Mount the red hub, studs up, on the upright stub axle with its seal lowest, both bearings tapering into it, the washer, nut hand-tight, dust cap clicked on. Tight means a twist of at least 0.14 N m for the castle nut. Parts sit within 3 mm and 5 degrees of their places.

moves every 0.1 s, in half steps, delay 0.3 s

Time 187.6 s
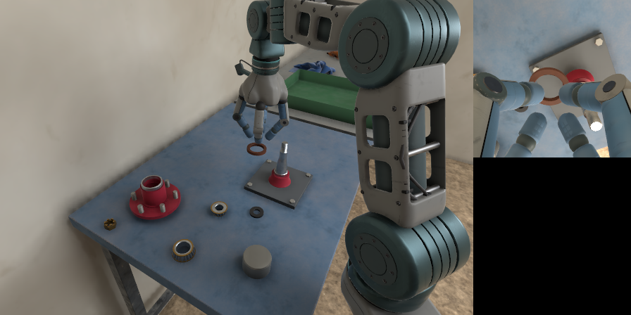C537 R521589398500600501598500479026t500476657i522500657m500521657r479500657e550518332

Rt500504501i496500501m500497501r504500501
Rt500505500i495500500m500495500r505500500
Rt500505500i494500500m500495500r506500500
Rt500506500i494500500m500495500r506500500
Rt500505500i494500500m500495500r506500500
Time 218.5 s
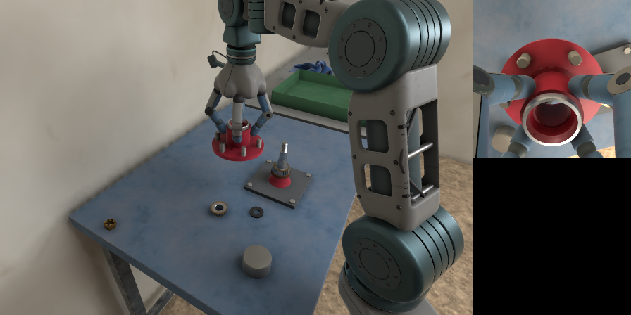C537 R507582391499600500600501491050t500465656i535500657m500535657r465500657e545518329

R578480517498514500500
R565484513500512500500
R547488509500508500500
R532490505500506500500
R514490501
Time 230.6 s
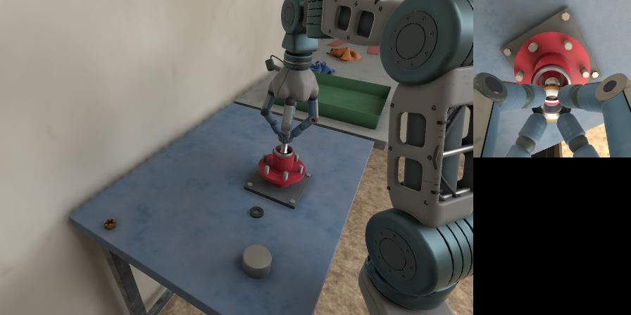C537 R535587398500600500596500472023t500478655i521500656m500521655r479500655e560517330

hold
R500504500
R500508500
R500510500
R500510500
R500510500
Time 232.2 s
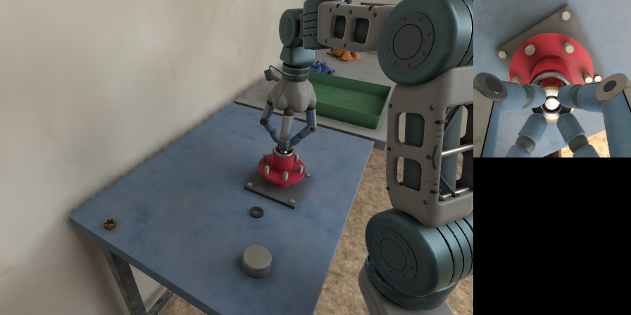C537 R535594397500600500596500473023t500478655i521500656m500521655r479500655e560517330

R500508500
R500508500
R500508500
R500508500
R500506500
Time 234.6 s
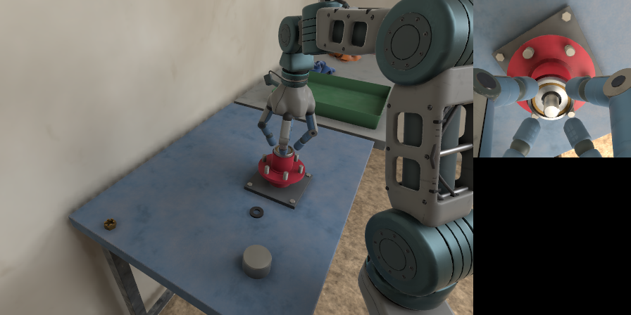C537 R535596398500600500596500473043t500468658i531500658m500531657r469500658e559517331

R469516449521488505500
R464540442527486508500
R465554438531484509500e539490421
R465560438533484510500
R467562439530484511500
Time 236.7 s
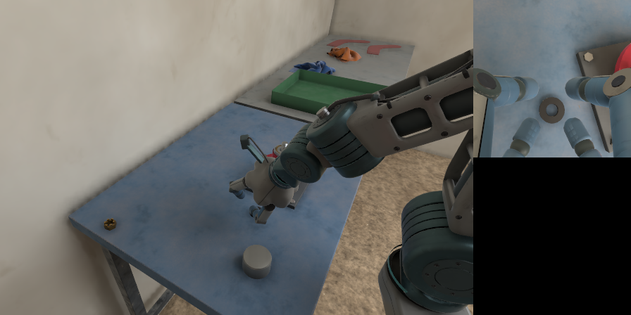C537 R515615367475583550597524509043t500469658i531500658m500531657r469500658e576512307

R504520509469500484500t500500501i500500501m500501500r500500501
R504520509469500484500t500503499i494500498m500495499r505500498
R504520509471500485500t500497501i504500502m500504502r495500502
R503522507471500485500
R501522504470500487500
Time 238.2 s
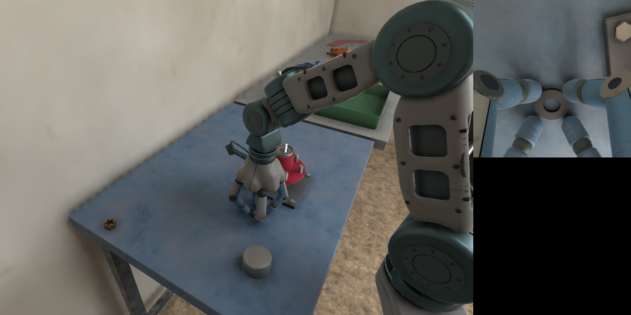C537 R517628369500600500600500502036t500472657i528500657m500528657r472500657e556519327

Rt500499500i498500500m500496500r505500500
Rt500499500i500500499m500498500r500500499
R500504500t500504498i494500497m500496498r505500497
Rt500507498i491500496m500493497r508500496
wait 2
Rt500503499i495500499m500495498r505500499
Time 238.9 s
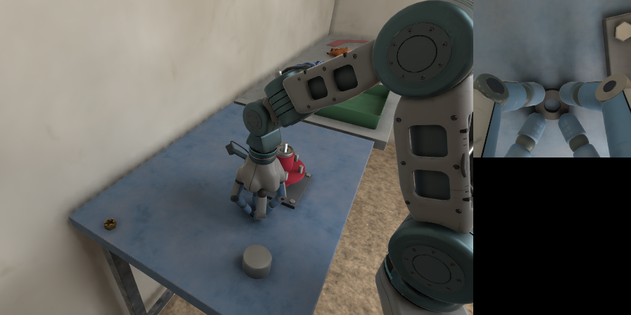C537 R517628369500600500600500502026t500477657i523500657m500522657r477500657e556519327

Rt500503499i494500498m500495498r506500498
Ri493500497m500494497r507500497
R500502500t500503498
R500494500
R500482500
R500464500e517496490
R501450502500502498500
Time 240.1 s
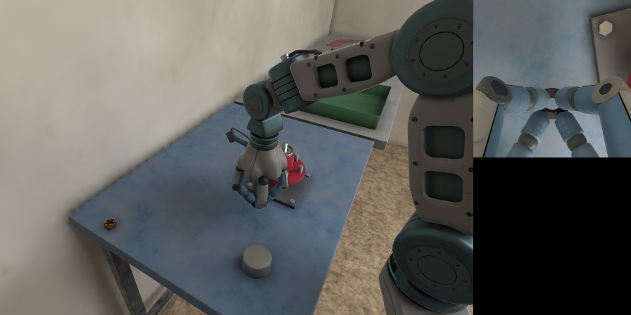C537 R517617370500600500600500500016t500483655i517500656m500518655r482500656e561517323

R534428557500518498500
R542446567500516498500
R544462574498516500500
R543480572498514500500
R537492560500512498500e503516538
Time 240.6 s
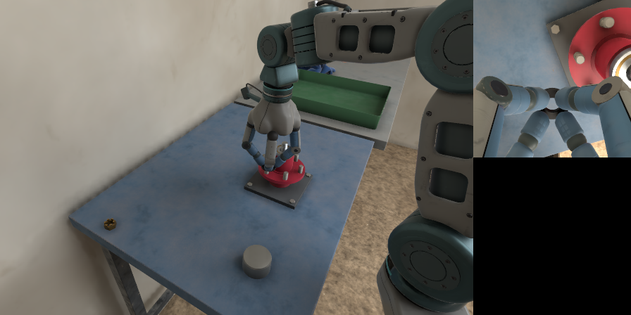C537 R524595380499600500599501485016t500483655i517500656m500518655r482500656e565515322

R527500541502508499500
R518502527502506500500
R507502514
R501500504
hold
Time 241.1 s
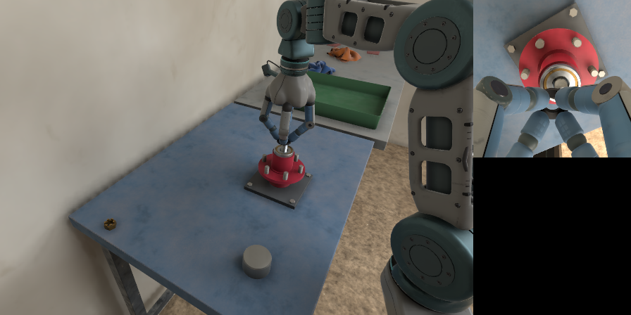C537 R534589396500600500597500474016t500483655i517500656m500518655r482500656e565518331

hold
hold
R498502500
R498506501
R500508502
R500510500
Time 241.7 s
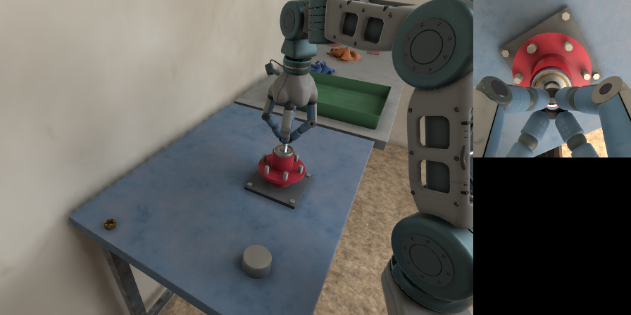C537 R535590398500600500596500472016t500483655i517500656m500518655r482500656e565519332

R500508500
R500508500
R500508500
R500510498
R500510500
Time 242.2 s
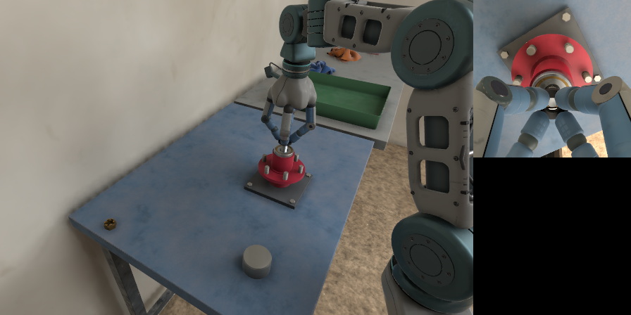C537 R535592398500600500596500472016t500483655i517500656m500518655r482500656e565519332

R500510500
R500512500
R500512500
R500510500
R500510500
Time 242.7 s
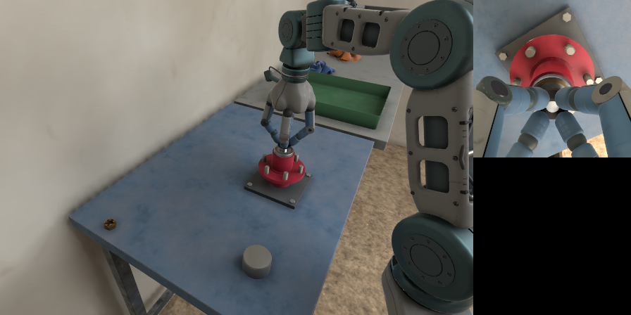C537 R535594398500600500596500472016t500483655i517500656m500518655r482500656e565519333

R500508500
R500506500
R500504500
R500504500
hold
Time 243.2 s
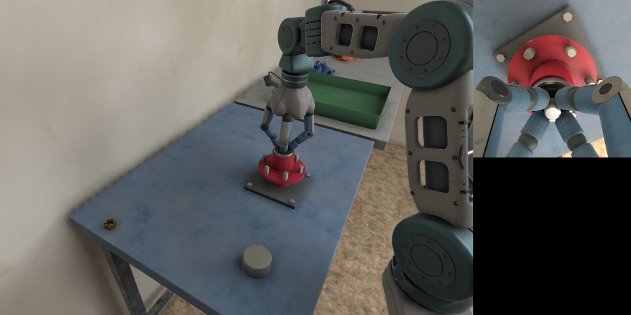C537 R535597398500600500596500472016t500483655i517500656m500518655r482500656e565519333

hold
R500500500i494500497m500495498r506500497
R500496500t500499500i498500499m500499499r502500499
Rt500493501i505500501m500505501r495500501
Rt500490502i510500502m500509502r490500502
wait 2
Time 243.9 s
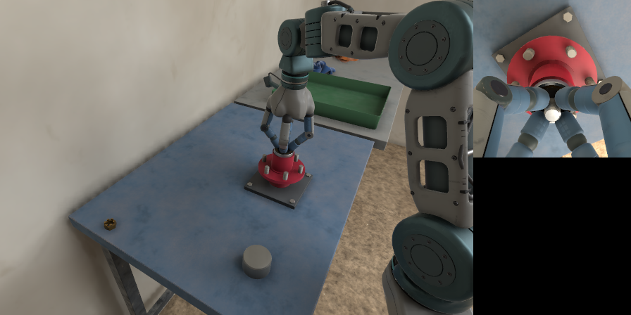C537 R535598398500600500596500472016t500483655i517500656m500518655r482500656e565519333

R500486500
R499472498
R485466492500498500500
R468468486502496500500
R446482477506492501500
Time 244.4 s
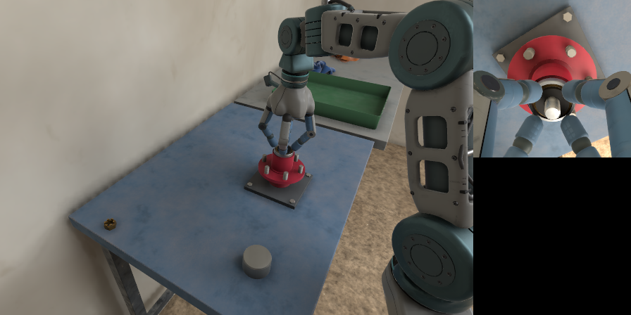C537 R535596398500600500596500472034t500473657i527500658m500526657r473500658e565519333

R427498468512486503500
R413512461516482504500
R407518457517480506500m500501500
R407522457517480508500
R407524459517480508500
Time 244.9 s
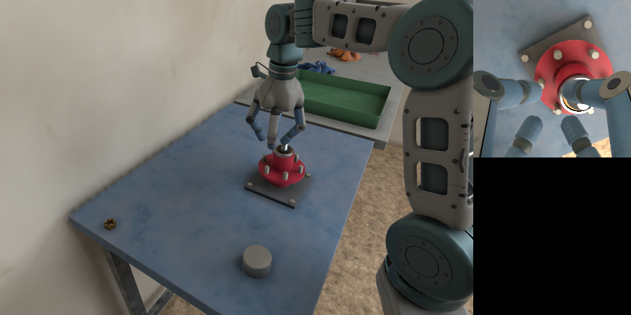C537 R524591393498600505598503478034t500473657i527500658m500527657r473500658e562517328

R407524459517480508500e479502483
R407524457517480508500
R409524458514480510500
R407526459514480511500
R407526457514480511500
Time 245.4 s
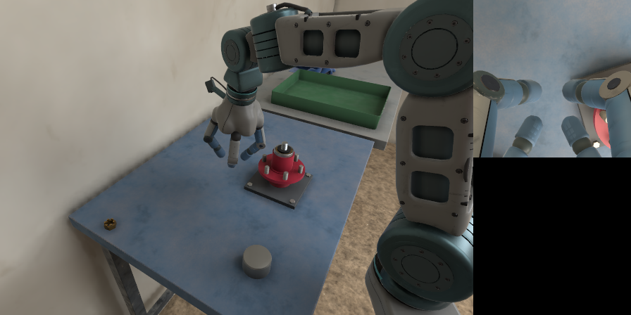C537 R499596383490598519599510498035t500473657i527500658m500528657r473500658e555516321

R409524458516480512500
R407522459516480512500
R407524459513480513500
R407522459513480513500
R407520459513480513500
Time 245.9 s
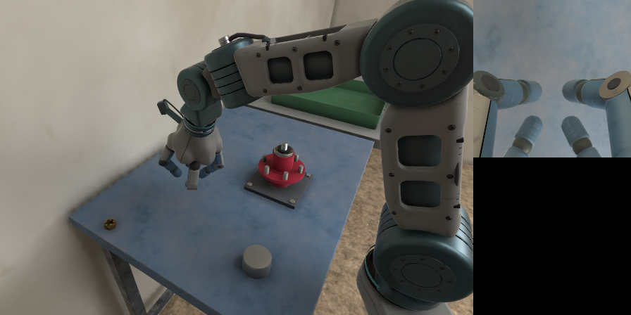C537 R474603372477593529597518518035t500473657i527500658m500528657r473500658e546517318

R407520459513480515500
R409518460511480515500
R418516464509482512500
R429514471507484512500
R447510479506488510500
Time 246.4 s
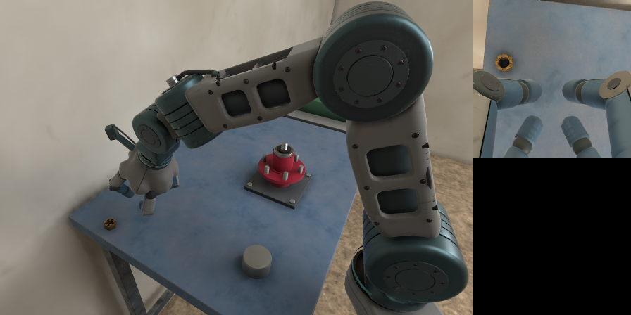C537 R448609362461585534589525537035t500473657i527500658m500528657r473500658e533520316

R466504488504494507500e486514499
R483502492
R497500497501498502500
hold
hold
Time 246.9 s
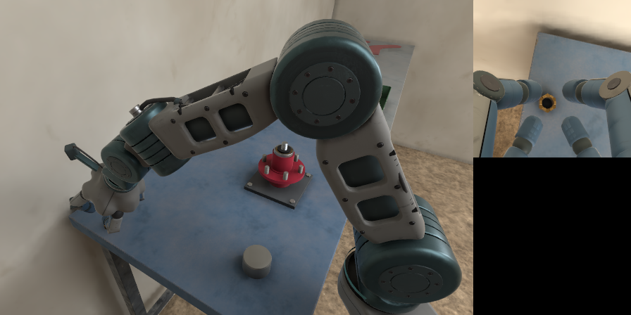C537 R431612355450579534581530550035t500473657i527500658m500528657r472500658e523524314

R497508505492502490500
R494514509485502478500
R491518510480502473500
R494516509480502473500
R496516509480502473500
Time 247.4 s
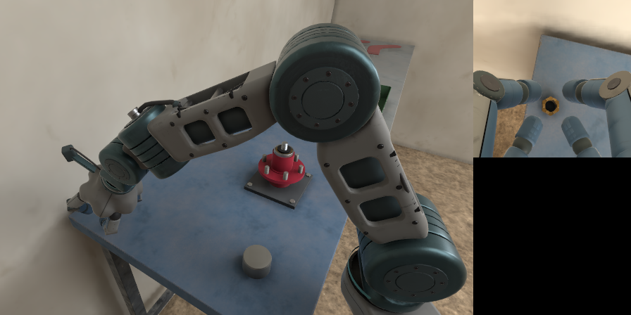C537 R431612355451581533582529550035t500473657i527500658m500528657r472500658e522525315

R494518509480502471500
R492520508480502471500
R492522506480502471500
R494522507480502471500
R497522505482502473500
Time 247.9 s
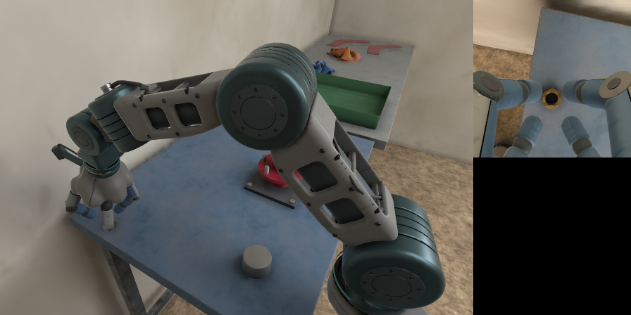C537 R430617357474595517589516544035t500473657i527500658m500528657r472500658e510532320

R499524504486502480500
R500528502492500490500
R500524500
R500518498
R500510500
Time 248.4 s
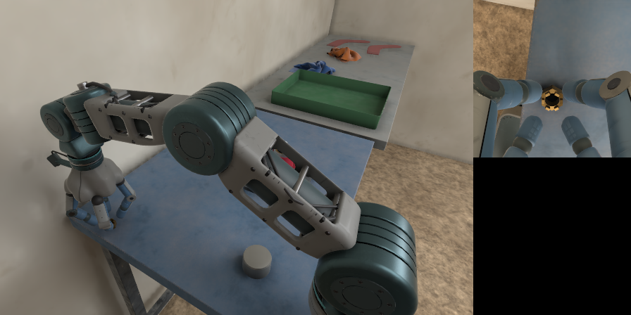C537 R429623358498600501591501541035t500473657i527500658m500528657r472500658e494545325

hold
hold
hold
Rt500504500i495500500m500496500r506500500
hold
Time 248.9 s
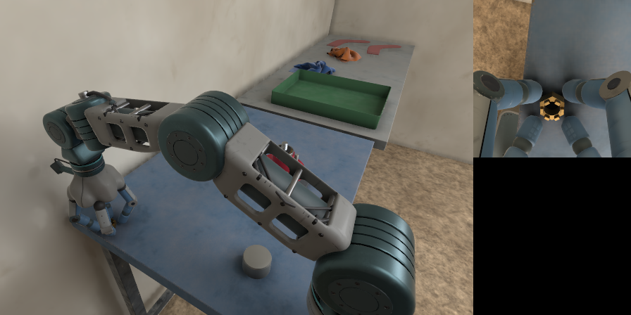C537 R429628358500600500591500541035t500473657i527500658m500528657r472500658e492548326

Rt500505500i494500500m500496500
Rt500505500i494500500m500496500r506500500
Rt500505500i494500500m500496500r506500500
Rt500505500i494500500m500496500r501500500
Rt500501500i498500499m500499500r503500499
Rt500504498i492500496m500494497r509500496
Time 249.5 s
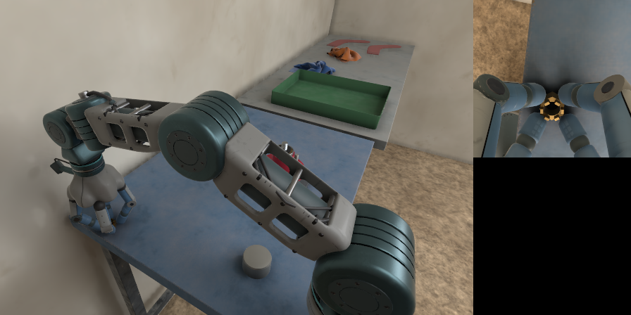C537 R429628358500600500591501541026t500478657i521500658m500523657r479500658e492548326

Rt500508496i487500493m500488494r515500493
Rt500510494i483500491m500485492r518500491
Rt500510495m500486493
hold
Rt500509496
hold
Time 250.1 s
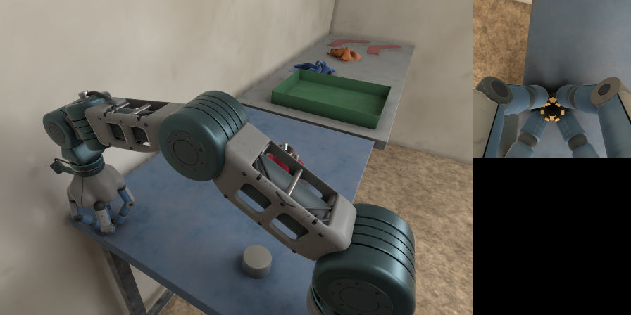C537 R429628358500600500591501541020t500481657i519500658m500520657r480500658e492548326

hold
R500488500
R504476501
R517466506500496498500
R536460513500486498500
R555458521500466500500
R572456527500444500500
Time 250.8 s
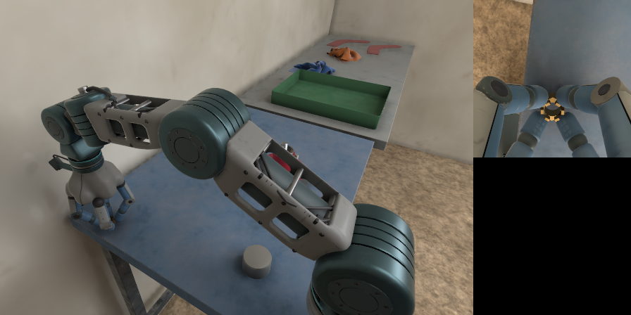C537 R430624358500600500591500542020t500481657i519500658m500520657r480500658e493547326

R583456532500430500500e573462519
R591458534499424498500
R594460537499422498500
R594462537498422500500
R594464537500422500500
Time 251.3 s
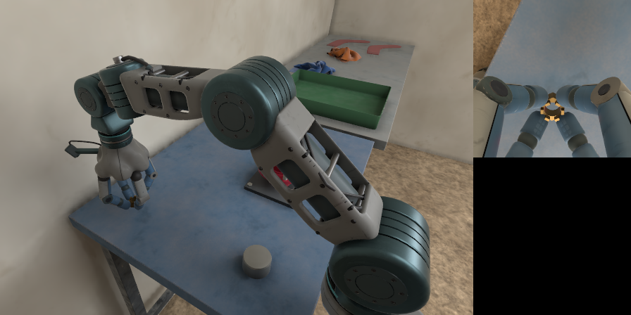C537 R447613364500600501564500577020t500481657i519500658m500520657r480500658e507536328

R596464537500422498500
R594466537500422498500
R594468537499422498500
R598470538499424498500
R598472538499424498500
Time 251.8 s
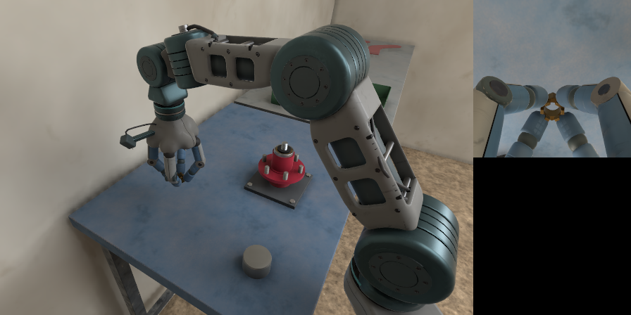C537 R472603374500600501497499600020t500481657i519500658m500520657r480500658e528527331

R596472537500422500500
R596474537500422500500e567494505
R598476538500422498500
R598478538500422498500
R596482535500422498500
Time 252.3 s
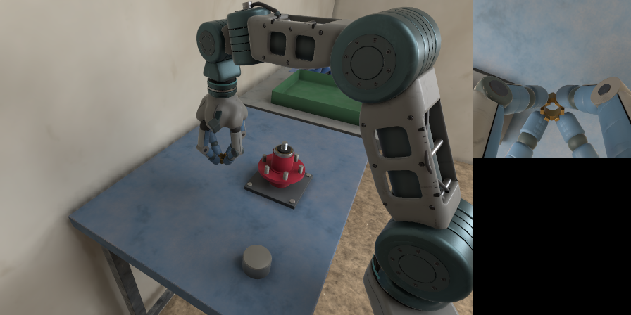C537 R498596384499600500432499574020t500481657i519500658m500520657r480500658e546522332

R596484537500424498500
R589488533500430498500
R576492528500440500500
R557496522500456500500
R538498515500470498500
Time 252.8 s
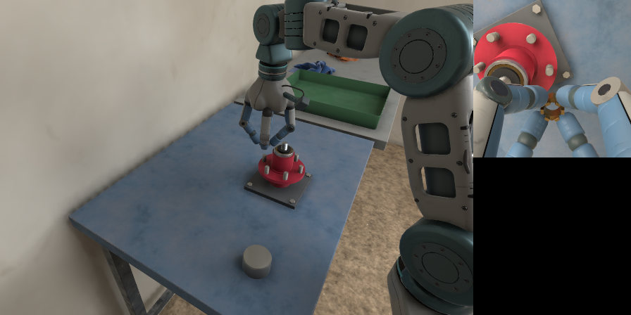C537 R524590393500600500401500512020t500481657i519500658m500520657r480500658e562521332

R517498508
hold
R500500500500500500500
hold
hold
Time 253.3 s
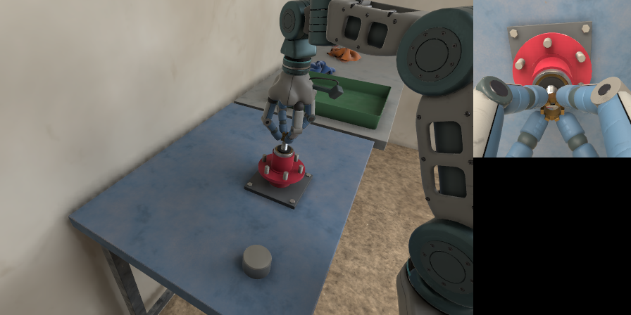C537 R535590398500600500402500482020t500481657i519500658m500520657r480500658e568521333

hold
R500504500
R500506498
R500508498
R500508500
R500508500
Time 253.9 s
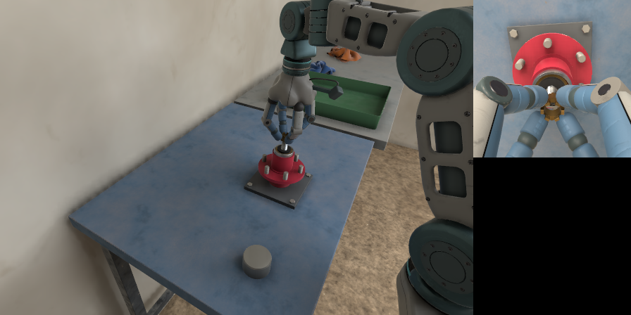C537 R535590398500600500402500482020t500481657i519500658m500520657r480500658e568521333

R500508500
R500508500
R500510500
R500510500
R500510498i484499492m499487494r518499491
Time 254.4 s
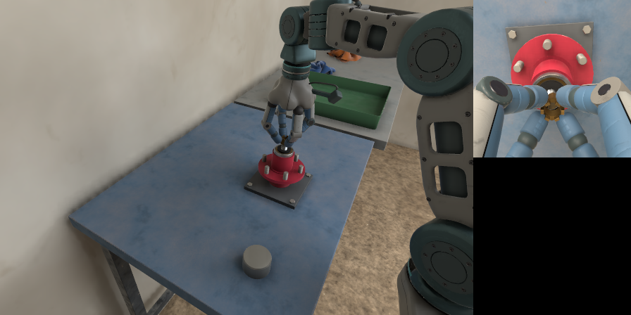C537 R535592397500600500402500482020t500481657i519500658m500520657r480500658e568521333

R500508498
R500506500
R500504500
R500504498i484499492m499487494r518499491
Ri484499492m499487494r518499491
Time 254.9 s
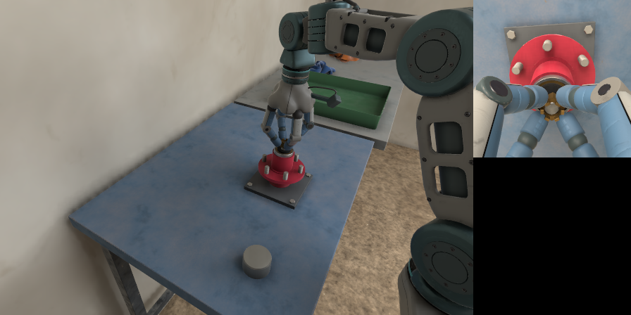C537 R535595398500600500402500482020t500481657i519500658m500520657r480500658e568522334

Ri484499492m499487494r518499491
R500500498i484499492m499487494r518499491
Ri484499492m499487494r518499491
Ri484499492m499487494r518499491
Ri484499492m499487494r518499491
Rt500508496i484499492m499487494r518499491
Ri484499492m498487494r518499491
R500500498500522500500i484499492m498487494r518499491
R500500498500568500500i484499492m498487494r518499491
R500500498498606500500i484499492m498487494r518499491
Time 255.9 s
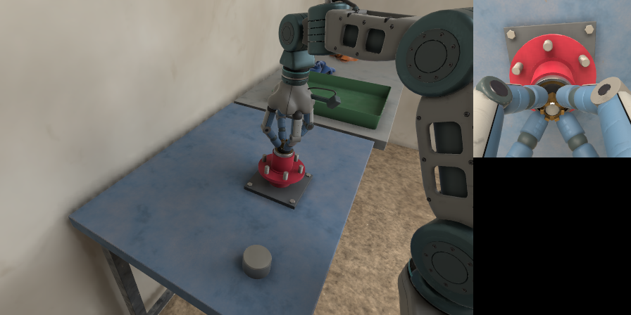C537 R535595398500600500402500482020t500481657i519500658m500520657r480500658e568522334

R500500498498620500500i484499492m498487494r518499491
R500500498500622500500i484499492m498487494r518499491
R500500498500622500500i484499492m498487494r518499491
R500500498500622500500i484499492m498487494r518499491e496498499
R500500500500622500500i484499492m498487494r518499491
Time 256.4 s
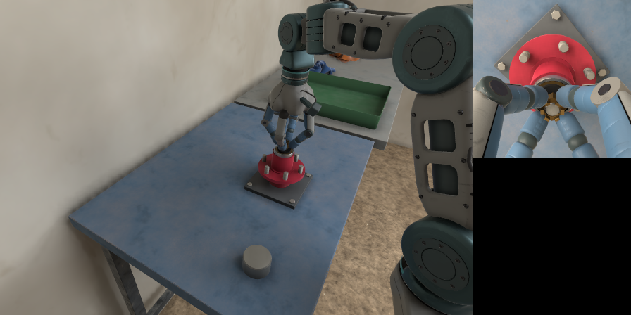C537 R535595398500600500417500555020t500481657i519500658m500520657r480500658e567521333

R500500500500622500500i484499492m498487494r518499491
R500500500500622502500i484499492m498487494r518499491
R500500498500620502500i484499492m498487494r518499491
R500500498500620500500i484499492m498487494r518499491
R500500500500622500500i483499492m498487494r518499491
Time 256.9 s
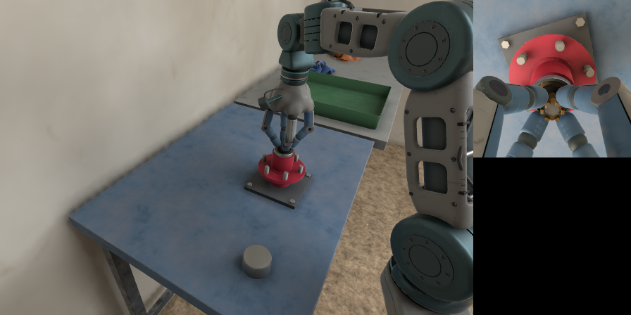C537 R535595398501600500514500599020t500481657i519500658m500520657r481500658e565520333

R500500500500622500500i483499492m498487494r518499491e494498499
R500500498500622500500i483499492m498487494r518499491
R502500499500622500500i483499492m498487494r518499491
R500500498500622500500i483499492m498487494r518499491
R500500498500620500500i483499491m498487494r518499491
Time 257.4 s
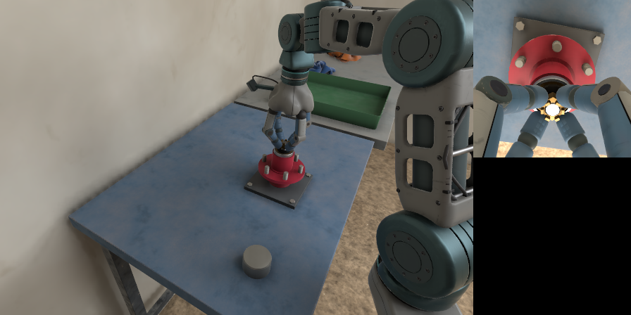C537 R535595398500600500595500531020t500481657i519500658m500520657r481500658e562518332

R500500498500598500500i483499491m498487494r518499491
R500500498500552500500i483499491m498487494r518499491
Ri483499492m498487494r518499491
Ri483499492m498487494r518499491
Ri483499491m498487494r518499490
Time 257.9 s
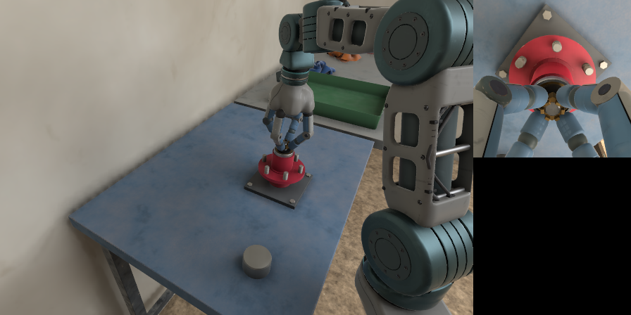C537 R535595398500600500578500437020t500481657i519500658m500520657r481500658e559517331

Rt500505498i490499495m499493497r510499495
Rt500501500i499500500m500499500r501500500
Rt500498500i502500500m500502500r498500500
Rt500496500i504500500m500504500r496500500
hold
R500500500500500500500r497500500
Rt500499500m500500499
Ri502500500m500501500r498500500
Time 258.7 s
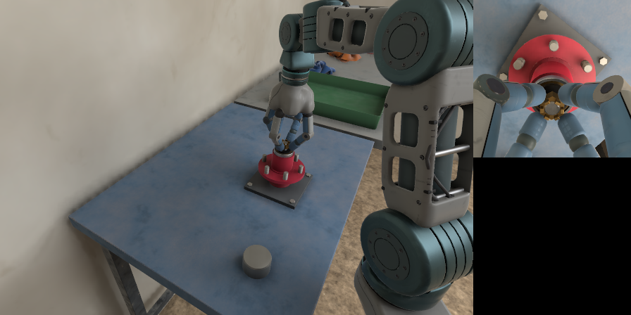C537 R535596398500600500576500435027t500477657i523500658m500523657r478500658e558517330

R500500500500478500500t500499500
R500500500500430500500e513504505
R500500500500394500500
R502500500500382500500
R500500500500380500500
R500500500500380500500
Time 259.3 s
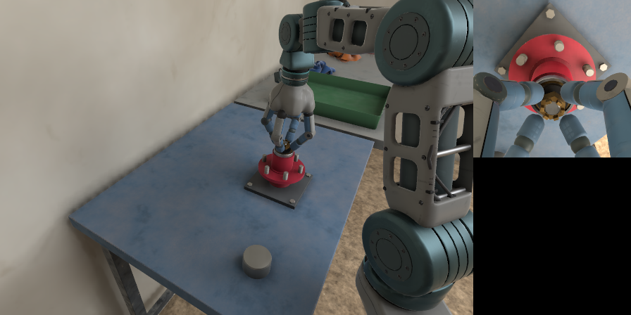C537 R535596397500600500589500454030t500475657i525500658m500525657r475500658e559518331

R500500500500380500500
R500502500500380500500e517506506
R500502500500380500500
R502500500500380500500
R498500500500380500500
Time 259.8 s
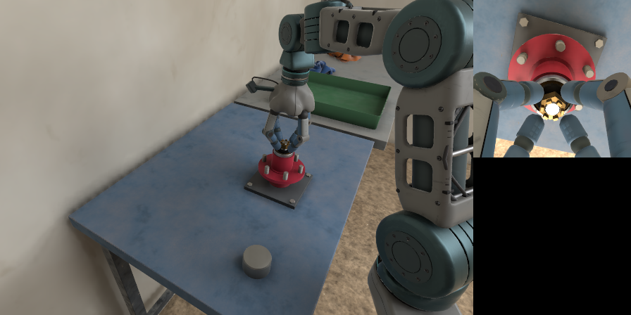C537 R535596398500600500581500558030t500475657i525500658m500525657r475500658e562518332

R498500500500382500500
R500500500500382500500
R500502500500380500500
R500502500500380500500
R500500500500380498500
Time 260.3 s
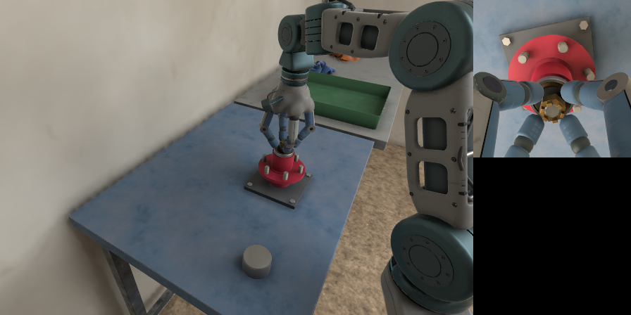C537 R535596398500600500484500599030t500475657i525500658m500525657r475500658e565520333

R500500500500380498500e509508504
R500500500500380500500
R502500499500380500500
R500502498500380500500
R498502500500380500500
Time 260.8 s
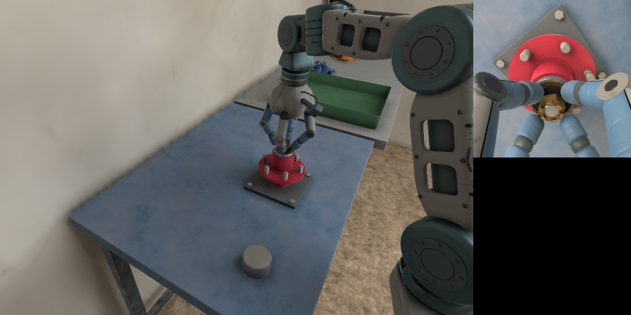C537 R535596398500600500405500530030t500475657i525500658m500525657r475500658e567521334

R500500500500382500500
R500500500500380500500
R498500500502380500500
R500500500502380500500e508510502
R502500500500380500500
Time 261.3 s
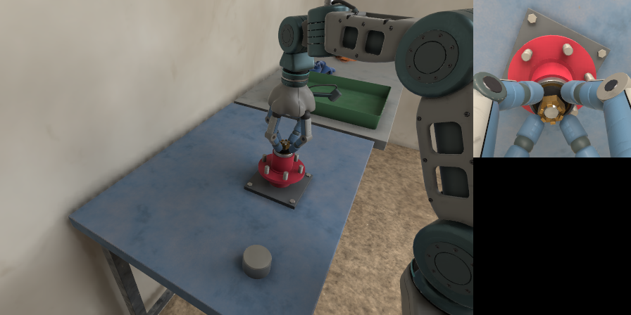C537 R535596398500600500430500428030t500475657i525500658m500525657r475500658e569522334

R500500500500402500500
R498500500500450500500
R500500500500486500500
hold
hold
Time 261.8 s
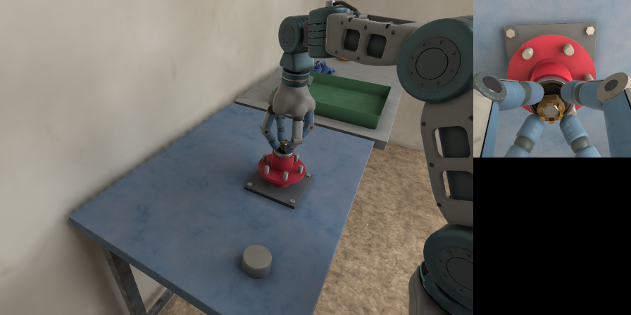C537 R535596398500600500528500404030t500475657i525500658m500525657r475500658e570524335

Rt500504500i494500499m500497500r506500499
hold
Rt500504501i494500500m500496501r506500500
Rt500502500i495500500m500496501r501500500
Rt500499500i501500500m500496501r499500500
